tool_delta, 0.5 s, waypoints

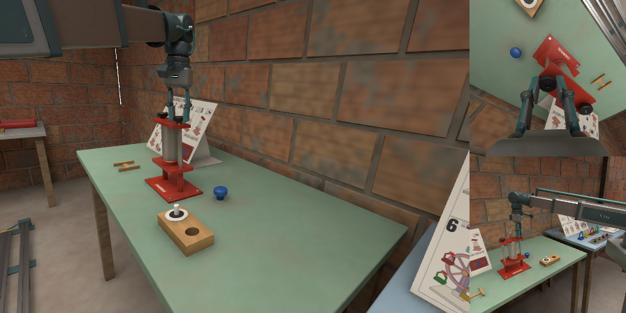R -157 103 686, 0 100 0, -99 0 12, 30. Base. Camera 353, 2 30 95, 100 -5 0

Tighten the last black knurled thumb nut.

R501500501500500414511 B500500500
